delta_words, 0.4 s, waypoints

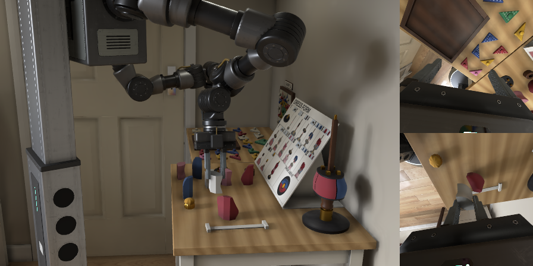R 48 424 1109, 3 97 -24, 99 0 13, 30. L 54 415 1725, 0 100 0, 53 0 -85, 110. Base. Camera 556, 0 26 96, 100 -1 0

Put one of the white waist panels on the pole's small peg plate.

R right 141 up 65 away 34 cw 1 close 4 L up 1 near 1 B500500500
